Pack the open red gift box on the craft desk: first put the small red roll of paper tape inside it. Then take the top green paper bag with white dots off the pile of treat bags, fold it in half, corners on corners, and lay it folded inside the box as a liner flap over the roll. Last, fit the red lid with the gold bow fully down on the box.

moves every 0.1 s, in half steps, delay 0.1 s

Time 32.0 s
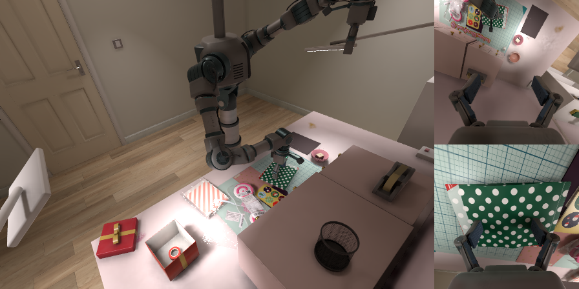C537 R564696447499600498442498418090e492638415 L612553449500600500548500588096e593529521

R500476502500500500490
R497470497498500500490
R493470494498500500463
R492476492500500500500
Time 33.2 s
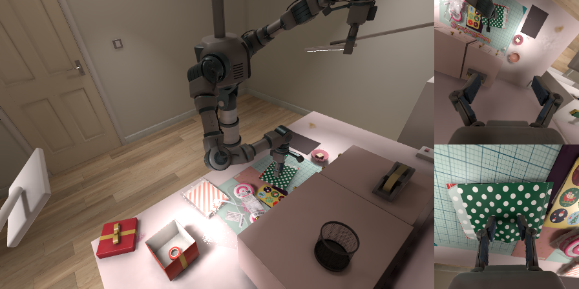C537 R563691444499600498442498418043e490635412 L612553449500600500548500588096e593529521

R500510502
hold
R498502501
R498502501500500500495
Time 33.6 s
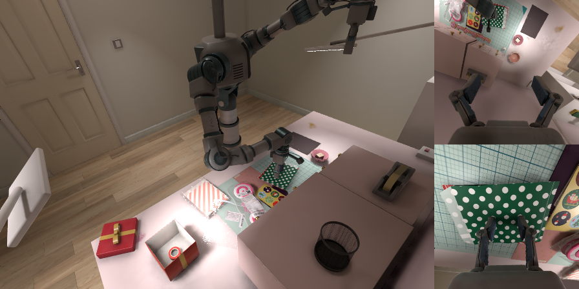C537 R563693444499600498442498418043e490637413 L612553449500600500548500588096e593529521

R498500501
hold
hold
R498500501500500500493
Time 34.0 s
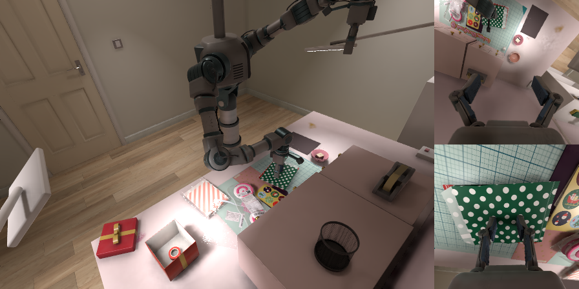C537 R563693444499600499442498418039e490636413 L612553449500600500548500588096e593529521

hold
hold
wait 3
R498496501498500501503
R498490501498500501510
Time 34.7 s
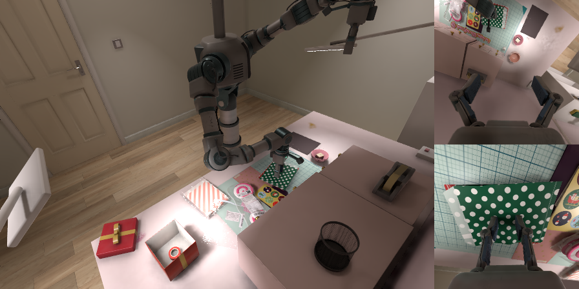C537 R563693444499600499442499418033e490636413 L612553449500600500548500588096e593529521

R498484501
R498480501500500500504
R490480508
R482484514
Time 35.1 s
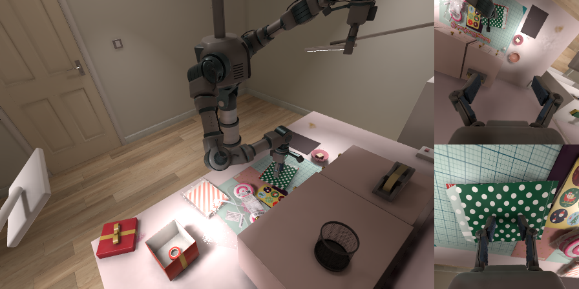C537 R563690444499600498443498418046e490636412 L612553449500600500548500588096e593529521

R485490513
hold
hold
hold
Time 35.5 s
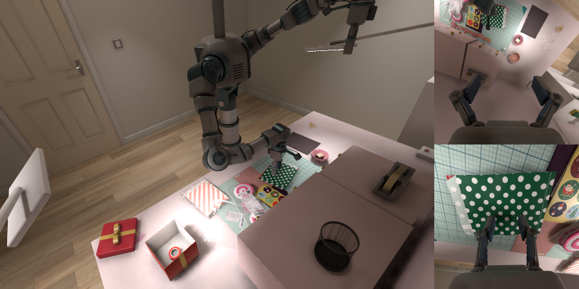C537 R560689446499600498443498418046e489636412 L612553449500600500548500588096e593529521

hold
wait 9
R502504500
R502512499
R502516499
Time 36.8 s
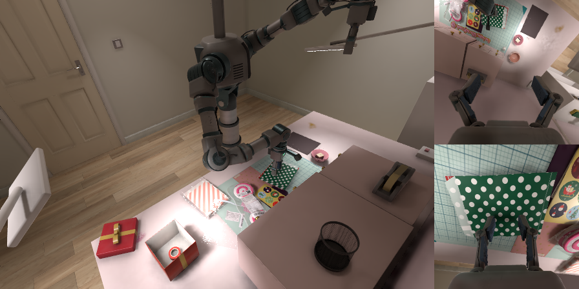C537 R561690445499600498442498418046e489636412 L612553449500600500548500588096e593529521

R500516502500500500496
R499510504
R499506504
hold
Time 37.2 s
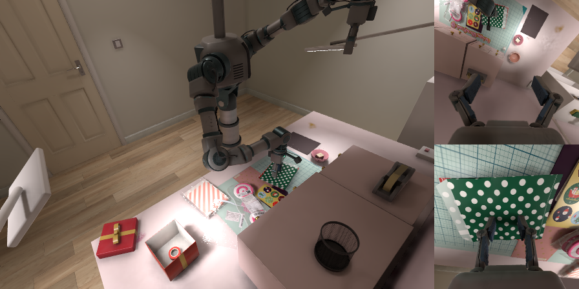C537 R561693445499600498442498418043e489636413 L612553449500600500548500588096e593529521

hold
R498500501500500500494
hold
hold
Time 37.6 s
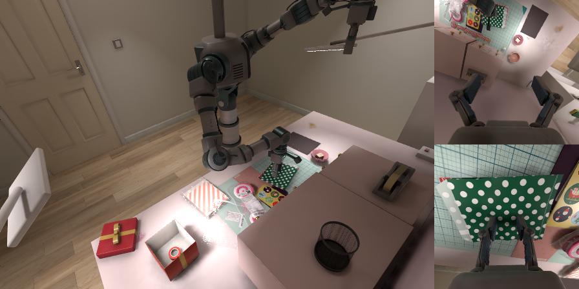C537 R561693445499600498442498418038e489636413 L612553449500600500548500588096e593529521

R498500501500500500493
hold
hold
hold
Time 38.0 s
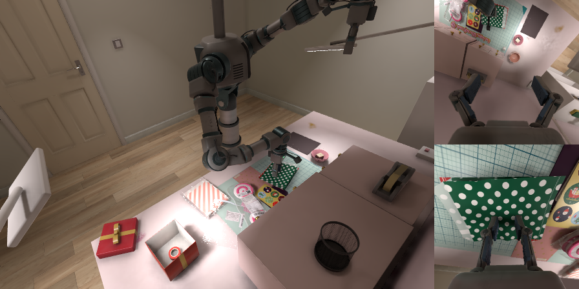C537 R561693445499600498443498418032e489636412 L612553449500600500548500588096e593529521

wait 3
R500494502500500500504
R500486502500500500528
R500478502
R500476502500500500540
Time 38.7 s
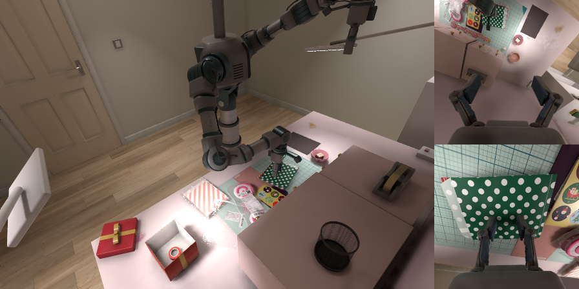C537 R561691445499600499443498418049e489636412 L612553449500600500548500588096e593529521

R500488500498500500527
R502504499
R504512501e502508511
R501516502
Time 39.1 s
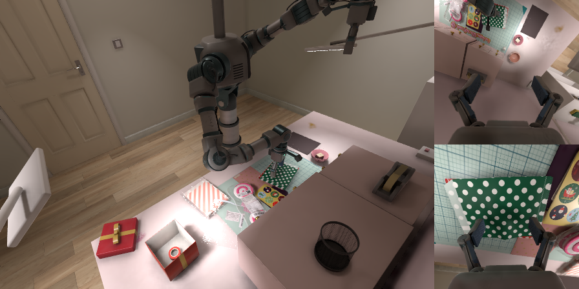C537 R561690445499600498442498418084e489635412 L612553449500600500548500588096e593529521

R500516502
R500516502
R500514502
R500508502500500500495
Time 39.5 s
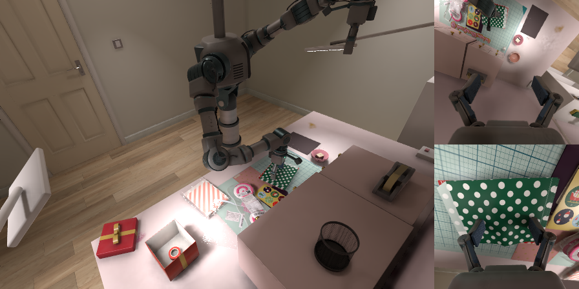C537 R561695445499600498443498418084e489637413 L612553449500600500548500588096e593529521

hold
R498498501500500500490
R498498501
hold
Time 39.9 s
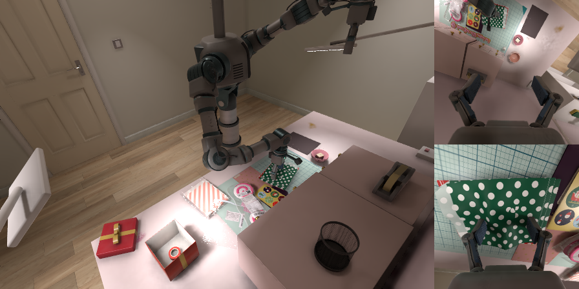C537 R561694445499600498443498418076e489637413 L612553449500600500548500588096e593529521

R500500502
hold
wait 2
R498500501500500500490
R498498501500500500490
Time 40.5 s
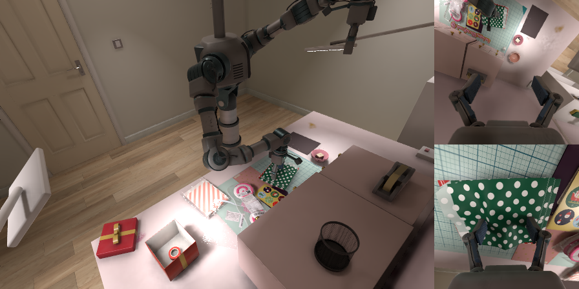C537 R562694445499600498443498418075e489637413 L612553449500600500548500588096e593529521

R498496501500500500490
R498500501500502500490
R498500501500502500490
R498500501500500502490
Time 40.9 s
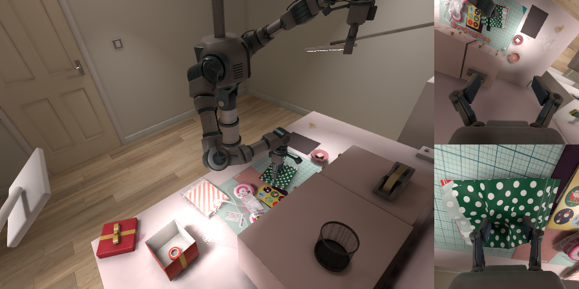C537 R562693445500600499442499418058e489637413 L612553449500600500548500588096e593529521

hold
hold
hold
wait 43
R496500501498500500490
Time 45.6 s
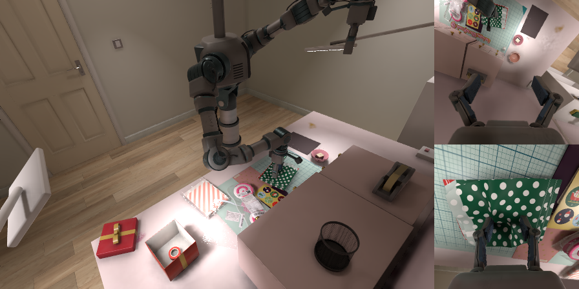C537 R562693445499600499442498418052e489636413 L612553449500600500548500588096e593529521

R496500501498500500490
R498498500500500502490
R498496500500500502490
hold
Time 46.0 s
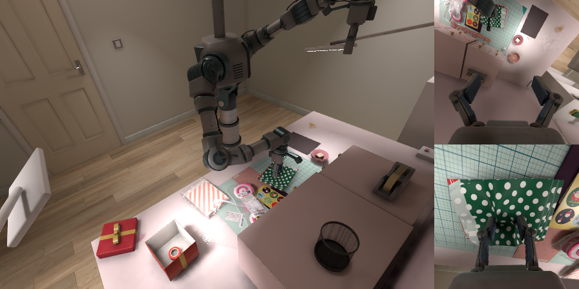C537 R562693445499600499442498418038e489636413 L612553449500600500548500588096e593529521

hold
hold
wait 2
R498496501500500500490
R498494501500500500490
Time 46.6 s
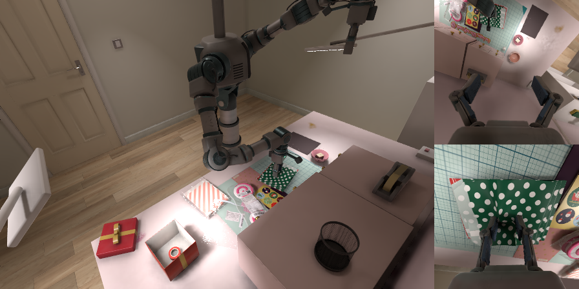C537 R562692445499600499443498418035e489636413 L612553449500600500548500588096e593529521

R500494502498500500490
R500490502498500500490
R499486504500500500490
R500482502500500500490
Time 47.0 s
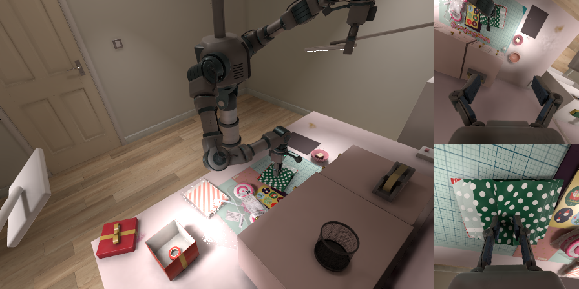C537 R561691445499600498443498418025e489636412 L612553449500600500548500588096e593529521

R500472502500500500490
R500466502500500500490
R500476502500500500491
hold
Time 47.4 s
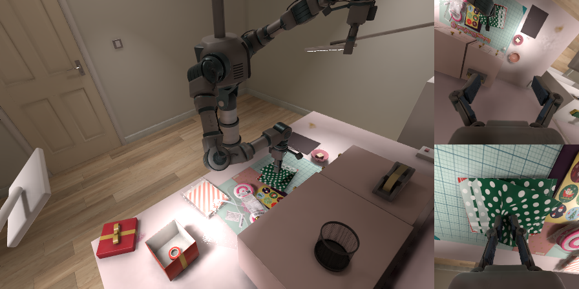C537 R561686445499600498443498418014e490635411 L612553449500600500548500588096e593529521

hold
hold
hold
hold
hold
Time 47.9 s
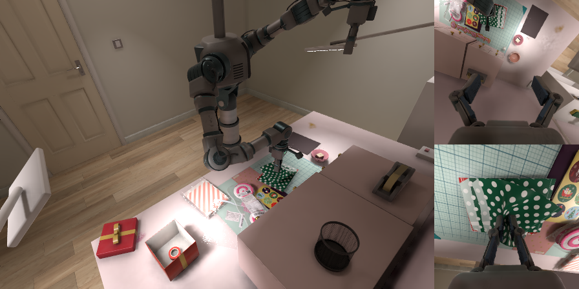C537 R561686445499600498443498418011e490635411 L612553449500600500548500588096e593529521

hold
hold
hold
R500478502
R500458502
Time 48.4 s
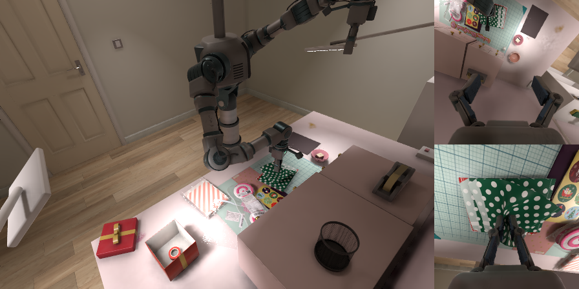C537 R561686445499600498443498418011e490635411 L612553449500600500548500588096e593529521

R500450502e517478479
R500454502e517476479
R500470502
hold
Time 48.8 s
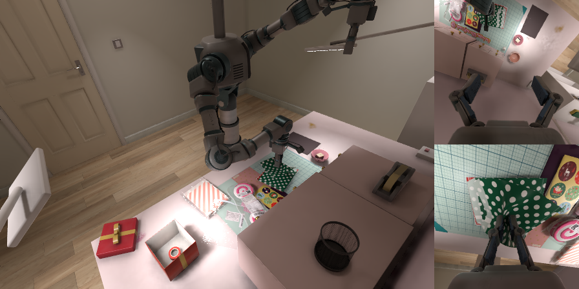C537 R561677445499600498443498418011e492631408 L612553449500600500548500588096e593529521

hold
hold
R503488503499498498500 L492496500500496500500
R507476504498496493500 L483496492500492500500
R512456501495492486500 L473494483500486500500
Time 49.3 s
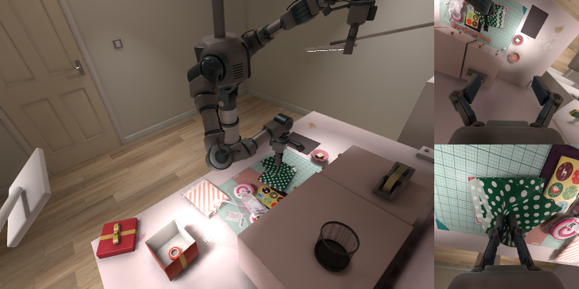C537 R562675445500600498443498418011e493630407 L612553449500600500547500588096e593529521

R516438500493488480500 L464494477500482500500
R523424499490482473500e508468473 L468494480498484500500
R527416500489480471500e512456466 L478496489498486500500
R529410501489480471500 L490496498500472500500
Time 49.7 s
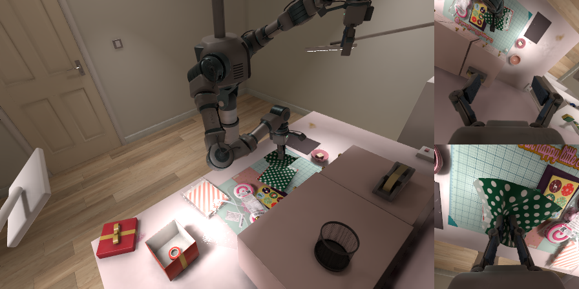C537 R565663444514599494451502413011e494626403 L606552443500600500536500593096e587528516

R528410503489480471500 L499496504500452500500
R528410503489480469500 L499498506500430500500
R528410503489480469500 L499498506500414500500
R529410501489480469500 L499498506500402500500
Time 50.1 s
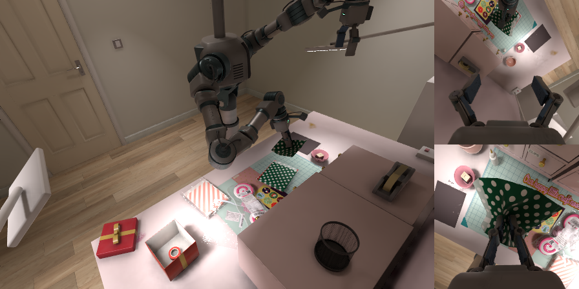C537 R571644444538592489465503406011e496618398 L605552442500600501503499600096e586528514

R531410501491480469500 L497498505498394500500
R534408502491480469500 L499498506498392500500
R536408504491480467500e501476488 L499498506500390500500
R540408503493480468500e498480489 L499498506500390500500
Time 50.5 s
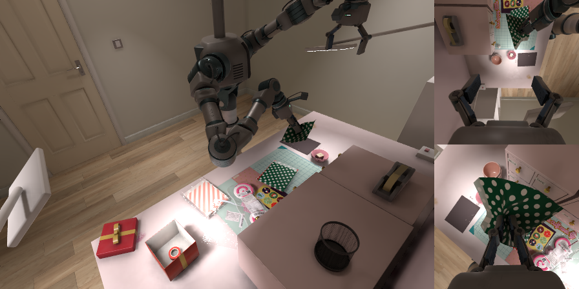C537 R578625444559580490480503402011e497611394 L605552442500600500433500574096e586527515

R545410502496480466500 L497498505500390500500
R549408503498480467500 L497498505500390500500
R550410506500482467500 L499498506500390500500
R552410506502482466500 L499498506500390500500
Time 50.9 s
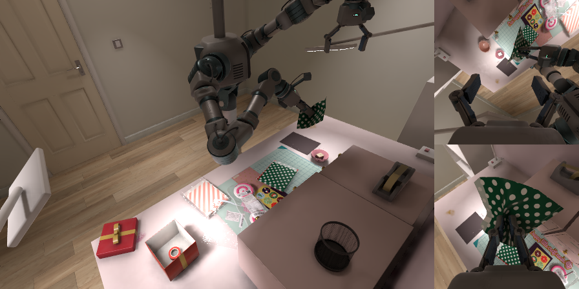C537 R588606444578563498495502400011e498606392 L605552442500600500400500501096e585526515

R554410507502480466500 L499498506500390500500
R554410507500480465500 L499498506500392500500
R552410506500480465500 L499498506500392500500
R542412504501484469500 L499498506500396500500e485496492
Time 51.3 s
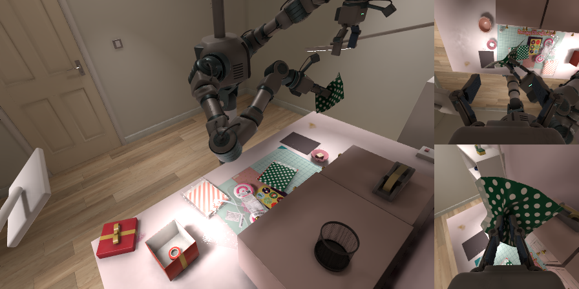C537 R599587445590542510510502401011e501603391 L605552442500600500431500428096e585525515

R530418503501488478500 L497498505500406500500
R512432503501492486500 L497496505500420500500
R500448502 L497496505500434500500
R493462502 L497498505500452500500
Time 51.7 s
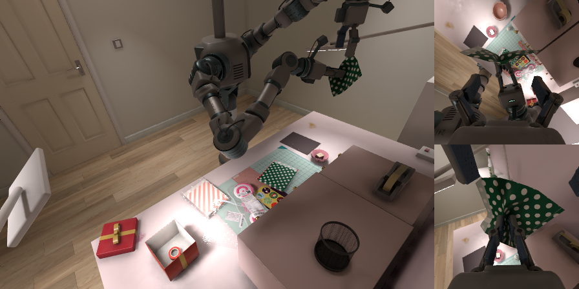C537 R606570445594527519520500402011e505599391 L605552442500600500494500400096e583524515

R493470502 L497498505500468500500
R497482503 L499498506500484500500
R499492504
hold
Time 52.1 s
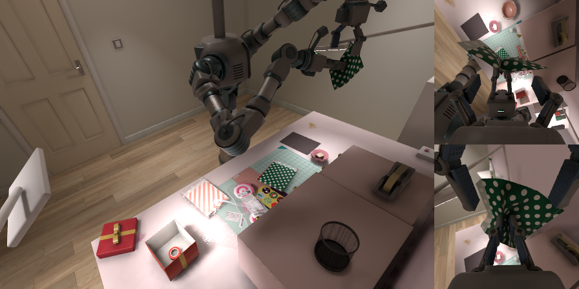C537 R605564445595526520520500402011e506596390 L605552442500600500520500402096e582523515

hold
hold
L498498508
L498498510
L495496511
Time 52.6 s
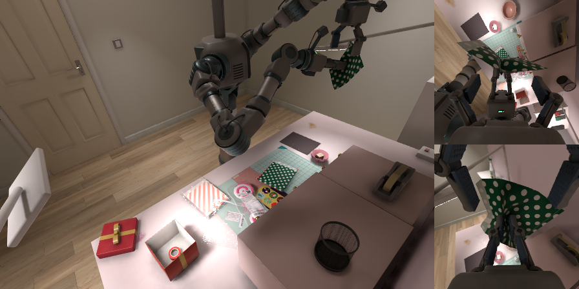C537 R605564445595526520520500402011e506596390 L605552443500600500520500402096e582523515

hold
hold
hold
R487492503e496504501
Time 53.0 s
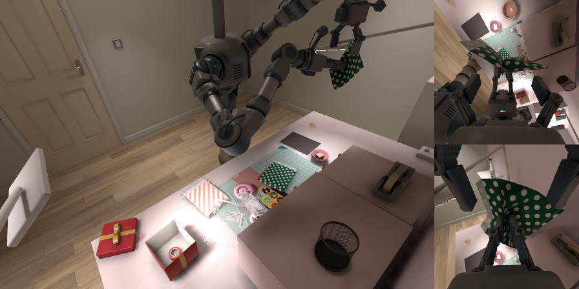C537 R605564445595526520520500402011e506596390 L605552443500600500520500402096e583523517

R477488503
R469486501
R466486496 L497498505500500500494
R466488494
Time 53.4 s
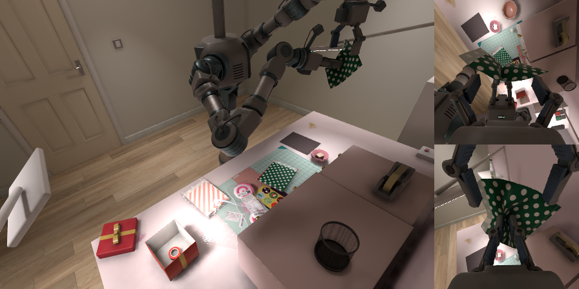C537 R600562444595526520520500402011e504595389 L605552443500600500520500402096e583523517

R469488493 L499498506500500500484
R473490493
R477494494
hold
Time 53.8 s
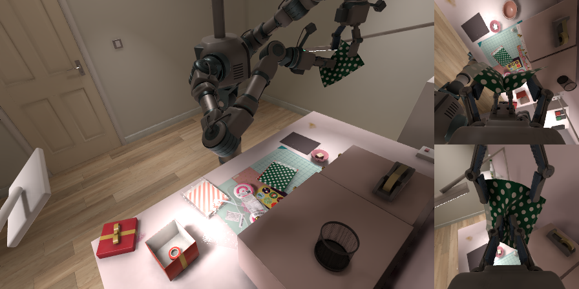C537 R594561442595526520520500402011e497593387 L605552443500600500520500402080e583523516

R495496503
hold
hold
R495496503 L499498506498500500490
R489494502 L497498505498500500490
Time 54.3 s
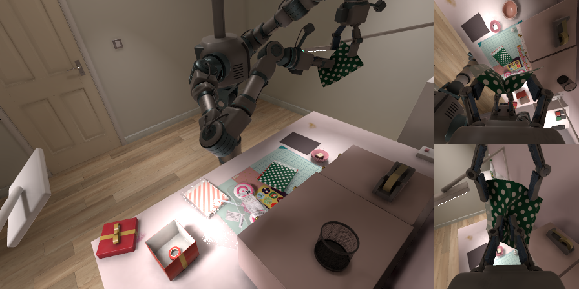C537 R593561441595526520520500402011e495593386 L605552443500600500520500402080e583523516

R487492501 L497498505500500500490
R490492500 L499498506500500500490
R492492500 L499498506500500500490
R494490501 L499498506500500500490
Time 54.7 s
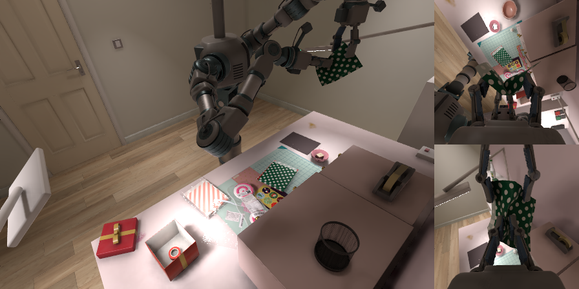C537 R590560441595526520520500402011e493592386 L605552443500600500520500402060e583523517

L499498506500500500490
L499498506500500500490
L497498505500500500490
hold
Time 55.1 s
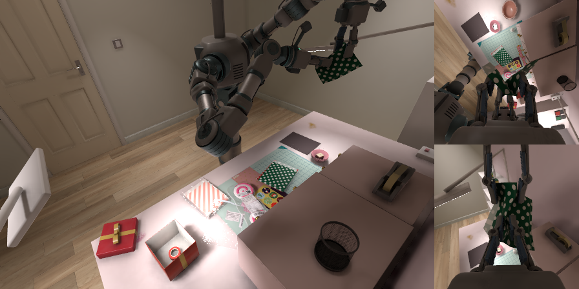C537 R590559440595526520520500402010e492591386 L605552443499600500520500402041e583523517

hold
hold
L499498506
R499496506
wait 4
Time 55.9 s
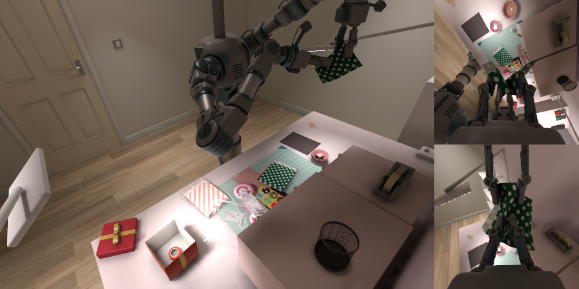C537 R590559441595526520520500402010e492591386 L605552443499600500520500402040e583523517

hold
R501496506 L499498506500500498490
R500496508 L499498506499500498490
R500496508 L497498505498500500490
L497496505500500502490
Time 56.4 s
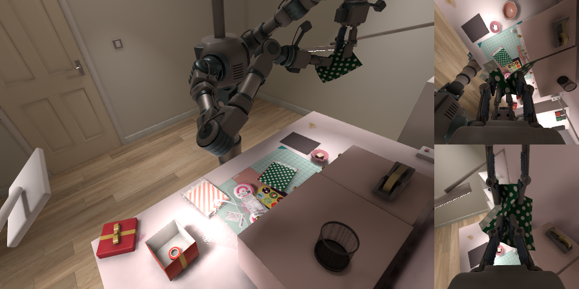C537 R590559441595526520520500402010e493591386 L605552443500600500520500402031e583522517

L499498506500500500490
L499500506500500500495
hold
R499496504 L497498505500500500490
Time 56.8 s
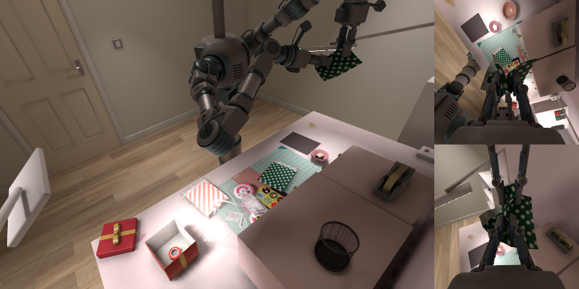C537 R590559441595526520521500402011e493591386 L605552443500600500520500402019e583522517

hold
hold
hold
hold
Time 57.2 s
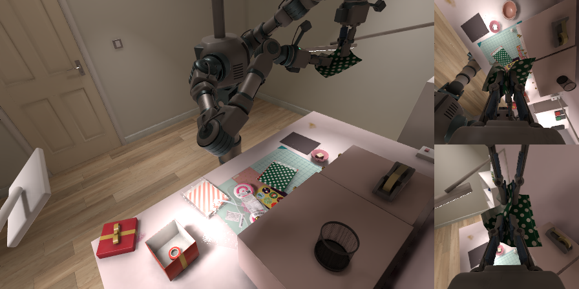C537 R590559441595526520520500402010e493591386 L605552443500600500520500402010e583522517

hold
R501496504500500502508
hold
hold
hold
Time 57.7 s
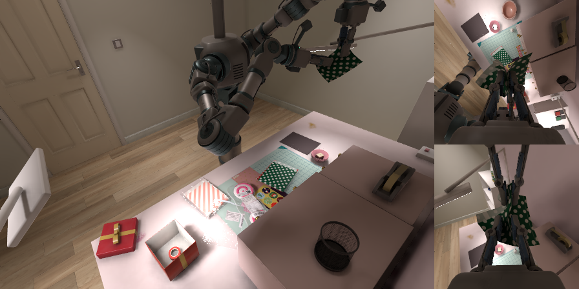C537 R590558441594526520520500402018e494591386 L605552443500600500520500402009e583522517

R497498503500502500510
R495496505
R491494504500500500506
R484492500
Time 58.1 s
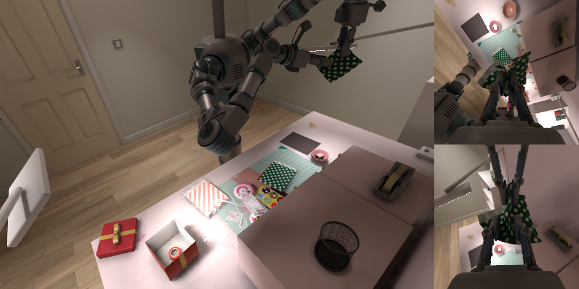C537 R590558441595527519520500402030e494591386 L605552443500600500520500402009e583522517

R478492499
R471490499
R477490501
R489492502
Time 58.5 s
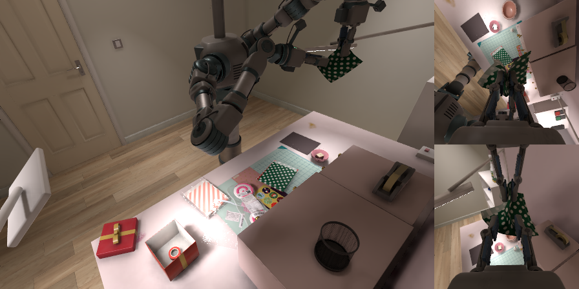C537 R585557440594526519520500402032e489589385 L605552443500600500520500402009e583522517

R497496503498500500503
L501498506
hold
hold
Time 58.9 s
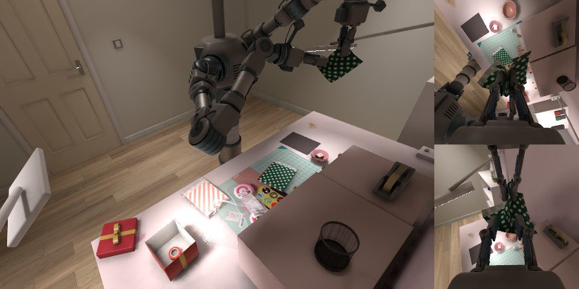C537 R584557440595526519520500402035e487589385 L605552443500600500520500402009e583523517

hold
R505498505498500508500
R511500505496500516500
R521502505494500523500
R528506505495500530500
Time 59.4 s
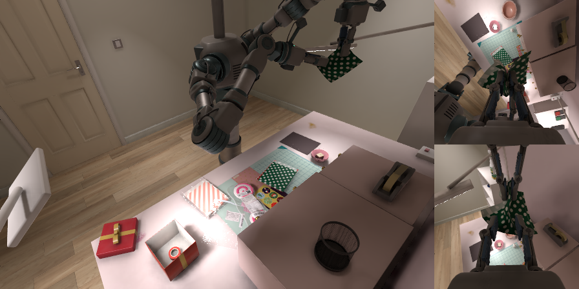C537 R585557440593532519520500402035e491587385 L605552443500600500520500402009e583522517

R527510507494500532500
R525514506493502531496
R521514507493502529500
R517514508494500525492
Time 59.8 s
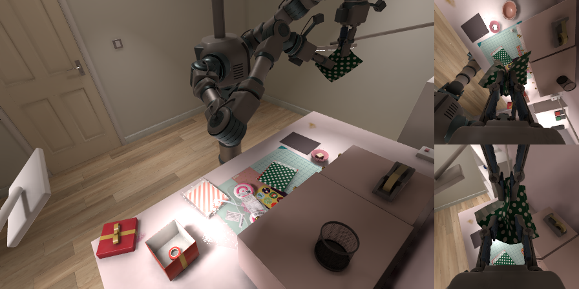C537 R591560441583552517520500402032e504581386 L605552443500600500520500402009e583522517

R513514507496500518500
R509510504498500510500
R503504503499500506500
hold
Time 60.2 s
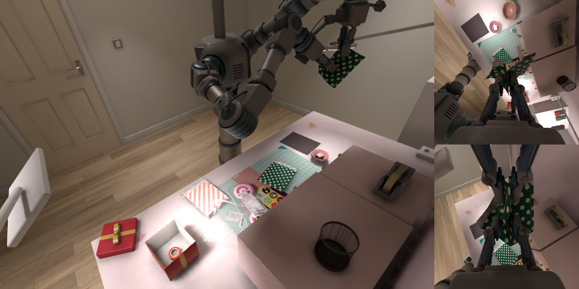C537 R595563441575564515520500402024e511578388 L605552443500600500520500402009e583522517

hold
hold
hold
L499496506500500500504
hold
